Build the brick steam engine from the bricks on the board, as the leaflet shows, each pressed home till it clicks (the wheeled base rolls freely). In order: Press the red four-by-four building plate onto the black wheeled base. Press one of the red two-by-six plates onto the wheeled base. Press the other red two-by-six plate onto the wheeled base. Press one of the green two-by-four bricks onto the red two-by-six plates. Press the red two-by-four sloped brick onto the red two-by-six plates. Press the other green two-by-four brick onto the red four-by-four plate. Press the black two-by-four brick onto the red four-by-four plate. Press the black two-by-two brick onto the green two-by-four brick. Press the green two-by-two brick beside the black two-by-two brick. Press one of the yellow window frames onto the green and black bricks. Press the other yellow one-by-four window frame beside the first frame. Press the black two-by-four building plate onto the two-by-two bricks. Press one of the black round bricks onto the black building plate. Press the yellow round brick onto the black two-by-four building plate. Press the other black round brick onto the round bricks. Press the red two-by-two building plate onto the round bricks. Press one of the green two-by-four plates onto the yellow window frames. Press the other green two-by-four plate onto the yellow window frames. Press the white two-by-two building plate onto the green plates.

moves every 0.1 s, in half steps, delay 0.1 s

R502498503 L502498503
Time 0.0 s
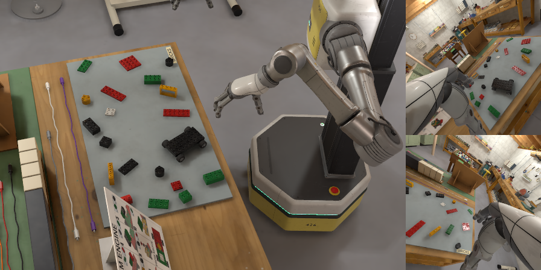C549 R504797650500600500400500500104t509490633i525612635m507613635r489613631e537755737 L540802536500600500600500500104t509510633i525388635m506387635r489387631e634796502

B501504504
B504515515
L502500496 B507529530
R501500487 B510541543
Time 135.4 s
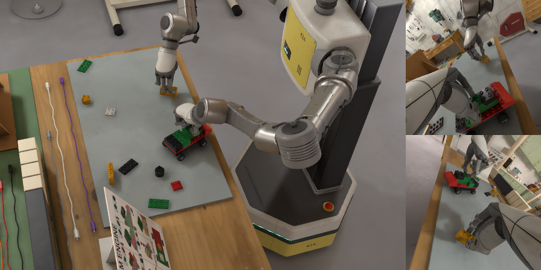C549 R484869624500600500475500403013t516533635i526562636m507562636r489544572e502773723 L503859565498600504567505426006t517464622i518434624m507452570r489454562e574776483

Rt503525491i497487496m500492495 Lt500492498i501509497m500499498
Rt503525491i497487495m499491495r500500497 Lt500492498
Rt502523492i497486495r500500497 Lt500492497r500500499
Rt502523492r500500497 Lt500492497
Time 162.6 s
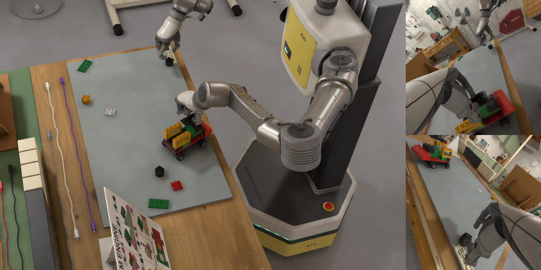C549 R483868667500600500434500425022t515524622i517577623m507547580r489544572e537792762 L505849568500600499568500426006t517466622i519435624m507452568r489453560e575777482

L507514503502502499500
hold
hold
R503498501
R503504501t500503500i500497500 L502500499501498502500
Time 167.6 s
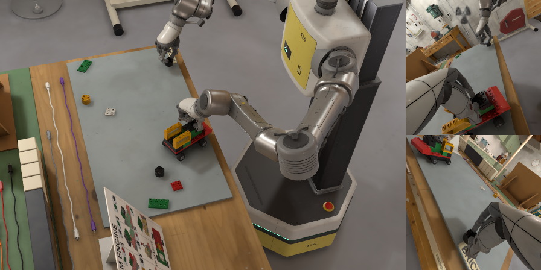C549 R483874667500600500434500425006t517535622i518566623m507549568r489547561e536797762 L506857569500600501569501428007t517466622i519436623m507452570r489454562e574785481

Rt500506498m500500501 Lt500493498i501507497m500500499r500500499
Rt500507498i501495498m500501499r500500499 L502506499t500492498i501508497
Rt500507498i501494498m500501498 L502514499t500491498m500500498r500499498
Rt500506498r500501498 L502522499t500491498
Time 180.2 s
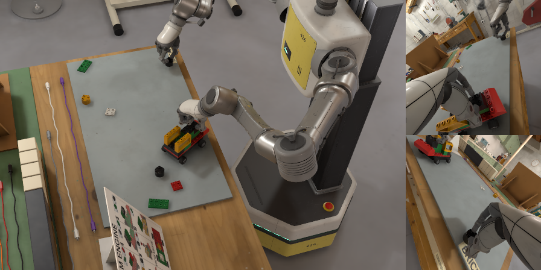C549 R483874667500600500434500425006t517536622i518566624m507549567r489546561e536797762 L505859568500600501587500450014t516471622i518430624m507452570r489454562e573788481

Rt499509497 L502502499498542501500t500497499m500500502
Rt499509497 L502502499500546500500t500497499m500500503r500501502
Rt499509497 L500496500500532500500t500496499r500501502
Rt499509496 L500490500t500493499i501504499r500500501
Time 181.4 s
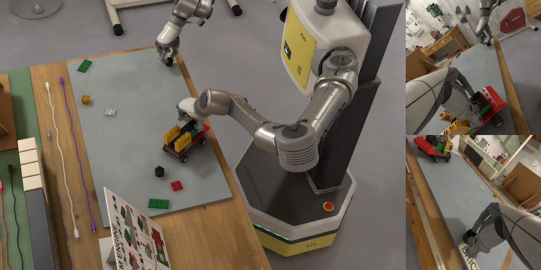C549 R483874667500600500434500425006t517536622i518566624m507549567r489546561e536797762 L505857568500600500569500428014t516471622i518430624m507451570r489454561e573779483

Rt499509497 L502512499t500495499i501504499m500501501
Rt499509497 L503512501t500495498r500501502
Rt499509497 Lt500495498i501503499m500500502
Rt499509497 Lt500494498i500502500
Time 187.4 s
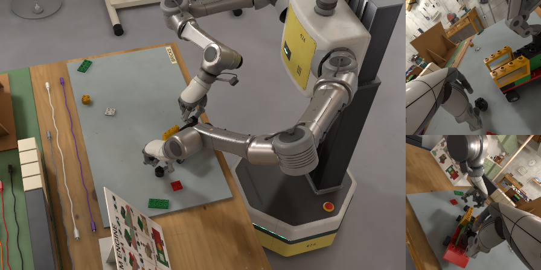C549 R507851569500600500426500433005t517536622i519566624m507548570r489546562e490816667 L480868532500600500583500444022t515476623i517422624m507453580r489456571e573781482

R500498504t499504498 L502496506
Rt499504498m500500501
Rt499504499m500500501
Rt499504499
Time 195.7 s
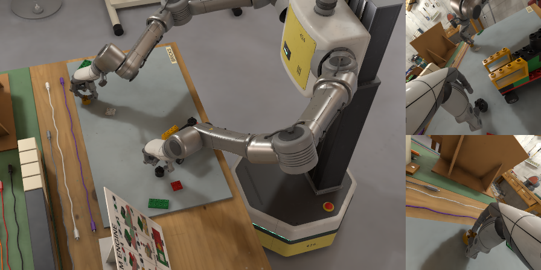C549 R409874613500600500402500519005t517535623i519566624m507547577r489544569e491820678 L480867532500600500583500444022t515476623i517422624m507453580r489456571e573780483

R501478502500498500500t501508497i501494497m500500497r500500497
R504454500500494500500t501506498i501495498m500500497r500500497
R514424496500480500500m500500497r500500497e492460522
R528408489500462500500m500500497r500500497e492450539
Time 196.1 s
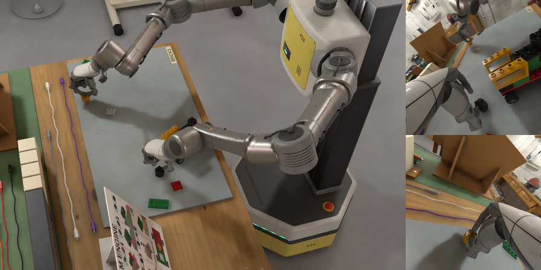C549 R409868612500600500401500516005t517535622i519566624m507547574r489544566e490818680 L480867532500600500583500444022t515476623i517422624m507453580r489456571e573780483

R556416473500444500500t501507498i501494497m500500497r500501497e495458548
R583438456500432500500t501508498i501493497m500500497r500501497e501472549
R595464448499426498500t501509497i501492496m500501497
R595482448499424498500t501508497r500501498
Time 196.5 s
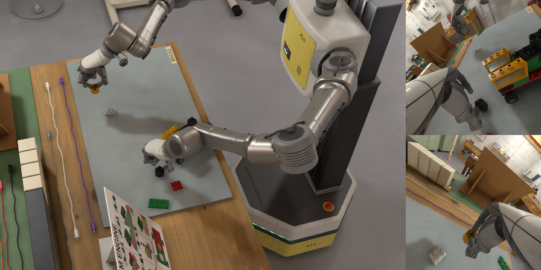C549 R422852605499600501404499474005t517535623i518566624m507547570r489545562e489809690 L480867532500600500583500444022t515476623i517422624m507453580r489456571e573780483

R593490452500424496500t501508497m500501498
R589490454500424496500t501508497m500501499r500501499
R588490452498424497500
R587490454499424498500
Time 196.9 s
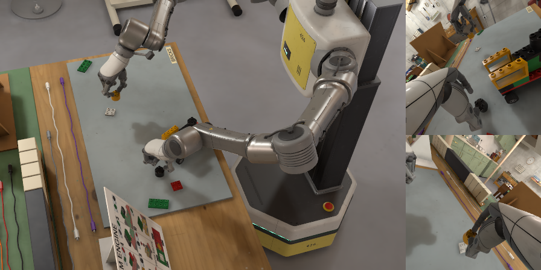C549 R442850595499600501432500427006t517535623i518566624m507548568r489546561e490808696 L480867532500600500583500444022t515476623i517422624m507453580r489456571e572780483

R585488455499424498500
R585488455498424497500e494484475
R586490452498424497500e492486462
R590488451499424498500
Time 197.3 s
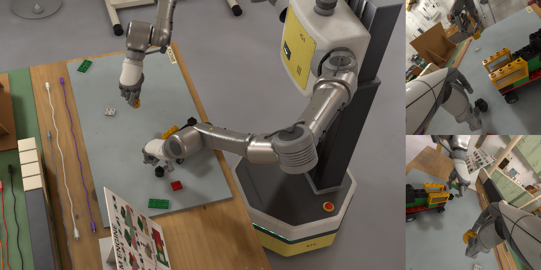C549 R459848585499600501481500402006t517535623i518566624m507549568r489546561e490805695 L480867532500600500583500444022t515476623i517422624m507453580r489456571e572780483

R593488449501424497500
R597488447501426497500
R603488443501428497500
R605490444501432497500
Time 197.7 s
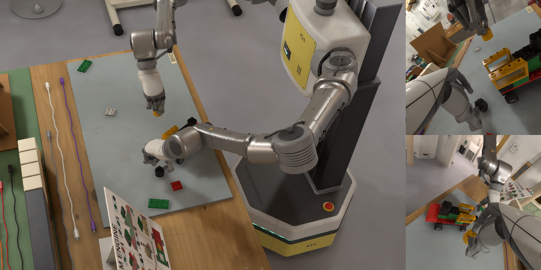C549 R479846574499600501535501406006t517535623i518566624m507549568r489546561e488804683 L480867532500600500583500444022t515476623i517422624m507453580r489456571e572780483

R594492451499446498500
R577496460499460498500
R554504473501476497500
R532512484501488497500
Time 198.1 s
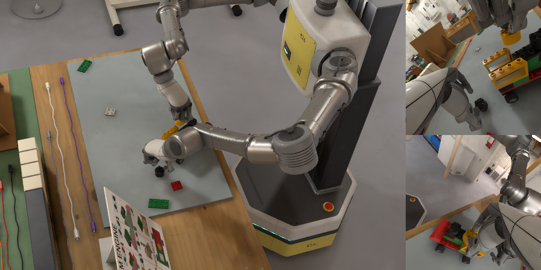C549 R497845564499600500566501425006t517535623i518566624m507549568r489546561e489805668 L480867532500600500583500444022t515476623i517422624m507453580r489456571e572780483

R516510495
hold
hold
R502498503
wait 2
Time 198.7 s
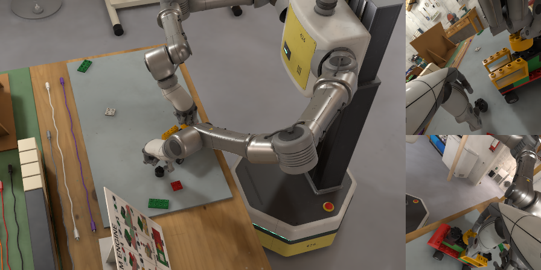C549 R500847563500600501568500427006t517535623i518566624m507549568r489546561e489806665 L480867532500600500583500444022t515476623i517422624m507453580r489456571e572780483

R500498504
hold
hold
hold
R502504503500496500500 L501510502t501496500i501504500
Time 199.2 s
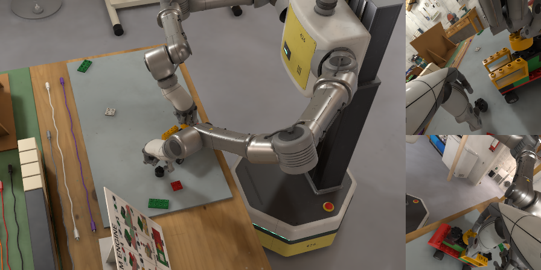C549 R500847563500600501568500427006t517535623i518566624m507549568r489546561e489806665 L480867532500600500583500444022t515476623i517422624m507453580r489456571e572780483

R500510504499494498500 L501522502t501495500i501505500
R500514504 L502524503t501495500i501505500
R500516504e501508502 L502518503t501495500i500505500
R502512503e501506502 L502512503t501495500i500505500
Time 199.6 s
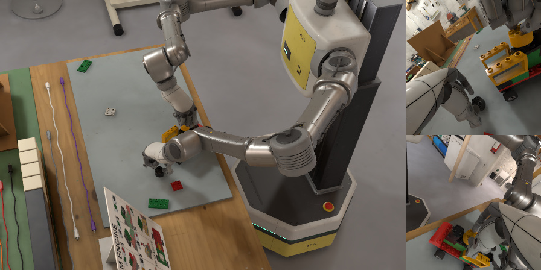C549 R500850563501600500570499429006t517535623i518566624m507549568r489546561e489808665 L480872532500600500583500444015t516471623i518428624m507453580r489456571e572783483

R503508505e501506497 L502508503t501495500i500505500
R504504502e501504497 L501504502t501495500i501505500
R501502502 L501502502t501495500i501505500
R501502502 Lt500498500i500505500
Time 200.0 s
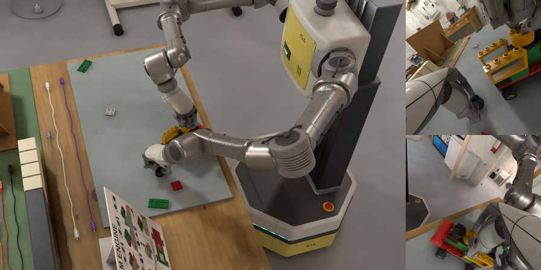C549 R500852563501600500570499429006t517535623i518566624m507549568r489546561e489808665 L480874532500600500583500444006t517465623i519434624m507453580r489456571e571784483

R502502503 Lt500498499i500501499
Lt501494498i501504498m500500499r500500499
Lt501491497i501507497m500500496r500500497
Lt501493498i501505498
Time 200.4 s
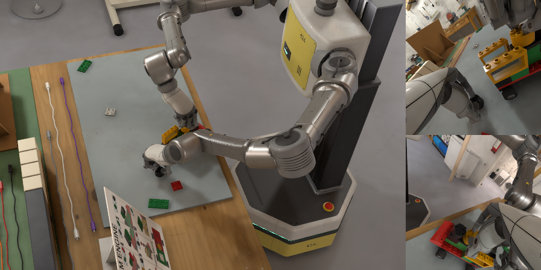C549 R500852564501600500570499429006t517535622i518566624m507549568r489546561e489808665 L480874532500600500583500444006t517465623i519434624m507453579r489456570e571784483

Li501506497m500500497r500500497
R501502502 Lt501491497i501508497m500500497r500500497
R501508502 Lt501492497i501507497m500500497r500500497
R501516502 Lt501494498i501506498m500500497r500500497
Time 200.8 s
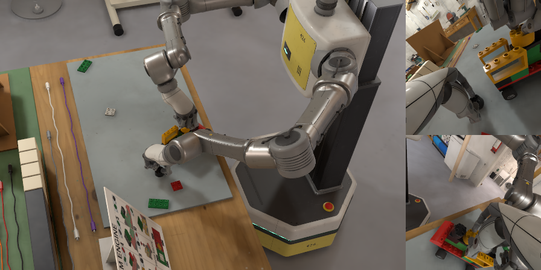C549 R500852563501600500570499429006t517535622i518566623m507549568r489546561e489808665 L480874532500600500583500444005t517465623i518434624m507453574r489456566e571784483

R499522503 Lm500500497r500499497
R500526504 Lm500500497r500499497
R502524503500498500500 Lt500493498m500500497
R500520504 Lt500493498i501506497m500499498r500499498
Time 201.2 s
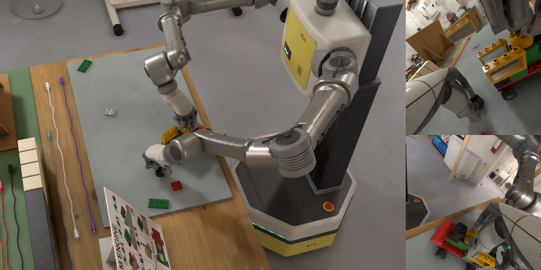C549 R500854563501600500570499428007t517534621i519566622m507549568r489546561e490810665 L480874532500600500583500444005t517465623i518434624m507453570r489455562e571784483

R499508503 Lt500493498m500499498
R499498503 Lr500499499
R502496503 Lt500492497i501507497r500499499
Lt501491497i502508497
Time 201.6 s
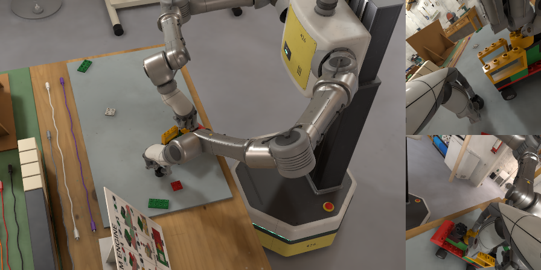C549 R500853563501600500570499429006t517535622i518566623m507549568r489546561e490810665 L480874532500600500583500444006t517465623i518434624m507452568r489454561e571785483

R502498503 Lt501491497
Lt500491497i501508497
Rt500506498i501494498 L502496503500498500500t501491497
Rt500502499i500498499 L502478503t501492497i501507497
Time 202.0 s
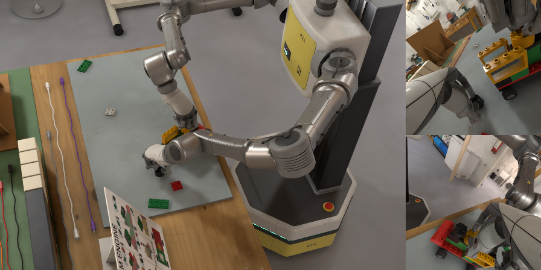C549 R500853564501600500570499429006t517535622i518566623m507549568r489546561e489810665 L480874532500600500583500444006t517465623i518434624m507452568r489454560e571784483

R501496502t500499500i500501500 L501454502500494500500t500494498i501506498
R501492502 L502424503500478500500t500494498
R500486504t500498500i500501500 L506404506500458500500t500493498i501506497
R495476515500504500500t500497500i500503500m500499502r500499502 L513398516500440500500t500493498i501507497e521468496
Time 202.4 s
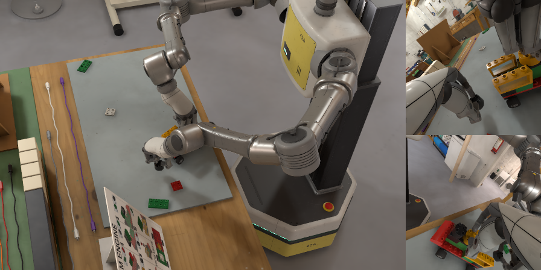C549 R500852563501600500570499429007t517535622i518567623m507549568r489546561e489809665 L480862532500600500589500454006t517465623i518434624m507452568r489454560e574781482

R485468529500512500500t499496500m500499506r500499506 L521404529500430500500t500492497
R466468558500530500500m500500506r500499506 L534428552499428498500t501491497i502508496
R449474583500548500500t500499500m500500507r500499506e496478608 L545456566499426498500t501491497
R440482596500564500500i499501501m500500506r500499505e503478622 L552478576497426499500t500491497
